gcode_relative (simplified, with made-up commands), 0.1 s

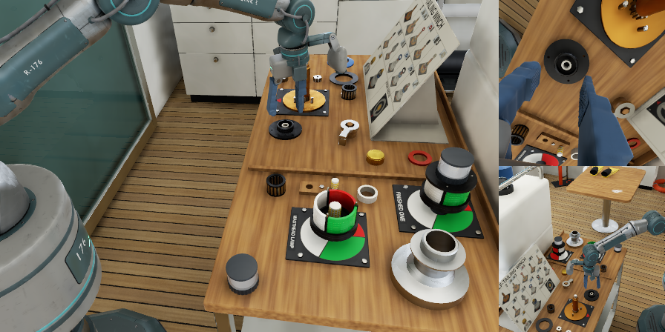R 729 245 77, 6 1 -100, 100 1 6, 60. Camera 473 -624 634, 10 76 -64, 98 -19 -7

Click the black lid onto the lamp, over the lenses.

G91 G1 X0.5 Y1.5 Z-6.6 A-0.1 B0.7 C0.1 S59.6
